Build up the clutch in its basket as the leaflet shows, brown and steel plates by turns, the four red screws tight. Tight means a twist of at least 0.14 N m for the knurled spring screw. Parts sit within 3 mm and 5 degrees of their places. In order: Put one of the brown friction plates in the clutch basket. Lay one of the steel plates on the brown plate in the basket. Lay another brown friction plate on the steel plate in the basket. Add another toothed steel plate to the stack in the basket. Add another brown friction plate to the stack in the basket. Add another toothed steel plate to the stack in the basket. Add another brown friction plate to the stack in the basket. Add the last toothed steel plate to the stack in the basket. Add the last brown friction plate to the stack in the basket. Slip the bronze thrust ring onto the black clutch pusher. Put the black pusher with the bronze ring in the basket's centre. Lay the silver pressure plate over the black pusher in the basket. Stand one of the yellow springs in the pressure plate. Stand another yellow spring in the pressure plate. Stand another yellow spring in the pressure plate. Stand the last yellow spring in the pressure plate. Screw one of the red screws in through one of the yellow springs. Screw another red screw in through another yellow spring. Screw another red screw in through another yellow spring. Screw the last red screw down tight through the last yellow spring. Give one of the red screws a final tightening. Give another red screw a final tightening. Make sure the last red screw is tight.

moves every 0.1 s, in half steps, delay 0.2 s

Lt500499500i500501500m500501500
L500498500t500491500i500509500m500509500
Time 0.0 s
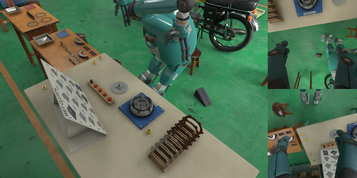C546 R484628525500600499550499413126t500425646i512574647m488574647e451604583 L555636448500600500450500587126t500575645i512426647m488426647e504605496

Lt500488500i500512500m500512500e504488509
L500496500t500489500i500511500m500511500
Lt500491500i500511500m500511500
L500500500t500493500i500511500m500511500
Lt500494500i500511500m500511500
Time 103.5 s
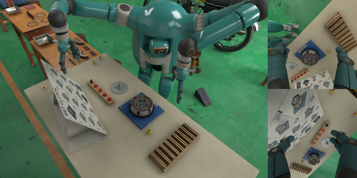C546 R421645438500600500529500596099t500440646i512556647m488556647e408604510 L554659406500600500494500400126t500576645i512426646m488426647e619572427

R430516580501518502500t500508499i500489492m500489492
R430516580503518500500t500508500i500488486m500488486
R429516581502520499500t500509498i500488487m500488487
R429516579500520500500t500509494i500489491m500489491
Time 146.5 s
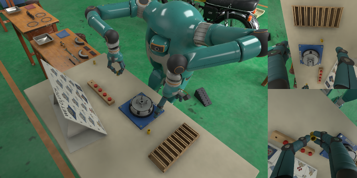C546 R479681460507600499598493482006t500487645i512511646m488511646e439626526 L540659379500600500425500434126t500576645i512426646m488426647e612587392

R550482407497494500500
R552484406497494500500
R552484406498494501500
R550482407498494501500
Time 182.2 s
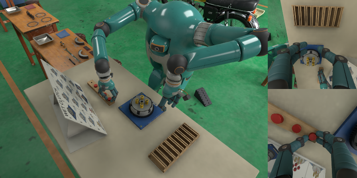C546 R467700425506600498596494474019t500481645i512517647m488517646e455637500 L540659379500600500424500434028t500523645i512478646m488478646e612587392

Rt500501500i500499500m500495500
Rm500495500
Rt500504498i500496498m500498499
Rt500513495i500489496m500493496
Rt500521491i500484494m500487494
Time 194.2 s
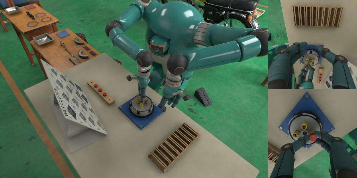C546 R514683418500600500506500600010t500485645i512512646m488513646e475627482 L540659379500600500424500434028t500523645i512478646m488478646e612587392

R500498503500620500500
R500500503500620500500
R502500503500620500500e498500501
R502498503500620500500
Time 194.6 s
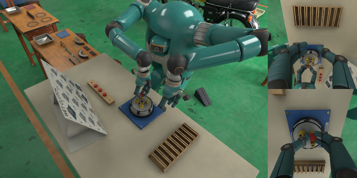C546 R513683418500600500580500561010t500485645i512512646m488513646e474627482 L540659379500600500424500434028t500523645i512478646m488478646e612587392

R502498503500620500500
R502498503500620500500
R503500500498620501500e502500499
R503500500501620502500
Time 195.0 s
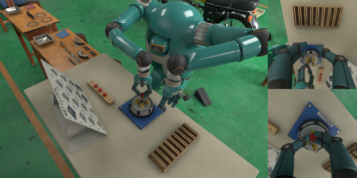C546 R513683419500600500597500477010t500485645i512512646m488513646e474628482 L540659379500600501424500434028t500523645i512478646m488478646e612587392

R503498500500620500500
R503500500500620500500
R503498500498620501500e500502500
R502498499500620500500
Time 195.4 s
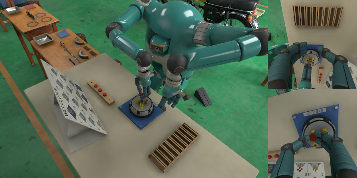C546 R514683419500600500544500410010t500485645i512512646m488513646e474629482 L540659379500600500424500434028t500523645i512478646m488478646e612586392

R502498499500620500500
R502500499500620500500e502502499
R502500499498620501500
R502498499498620501500
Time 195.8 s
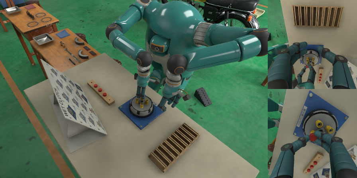C546 R514683419500600500458500409010t500485645i512512646m488513646e475630482 L540659379500600500424500434028t500523645i512478646m488478646e612587392

R500498500500620500500
R499500498500620500500
R499500498500620500500e504502499
R500498500500612500500
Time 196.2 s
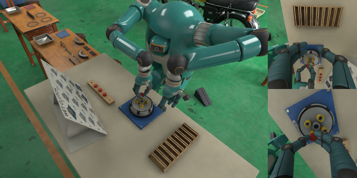C546 R514683419500600499403500475010t500485645i512512646m488513646e475632482 L540659379500600500424500434028t500523645i512478646m488478646e612587392

R498498501500570500500
R498498501500526500500
hold
hold
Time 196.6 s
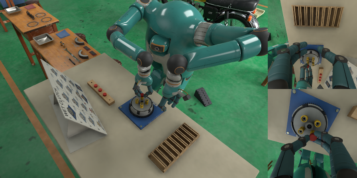C546 R514684418500600500411500546010t500485645i512512646m488513646e476633482 L540659379500600501424500434028t500523645i512478646m488478646e611586392

Rt500516493i500488495m500489496
Rt500506498i500496499m500496499
Rt500499500i500501500m500501500
Rt500498500i500502500m500502500
Rt500497500i500503500m500503500
Rt500497500i500504500m500504500
Rt500497499i500504500
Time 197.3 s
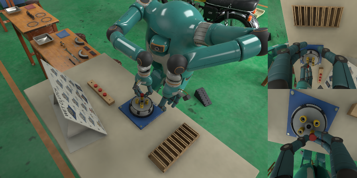C546 R514683418500600500412500548014t500483646i512514647m488514646e475633482 L540659379500600500424500434028t500523645i512478646m488478646e612586392

hold
Rt500499500i500502500m500502500
hold
Ri500501500
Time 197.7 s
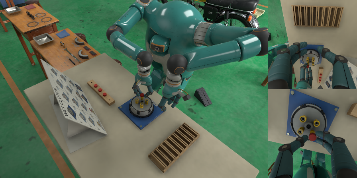C546 R514683419500600500412500548022t500479645i512518647m488518647e475633482 L540659379500600500424500434028t500523645i512478646m488478646e611586392

hold
R502500499500492500500
R501498502500452500500
R501498502500408500500
R500500500502384499500
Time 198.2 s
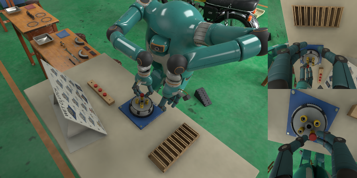C546 R514683418500600500409500542023t500479646i512519647m488519647e475633482 L540659379500600500424500434028t500523645i512478646m488478646e611586392

R500500500502380499500e499488498
R501500502500380500500
R498500501500380500500
R498500501500380500500
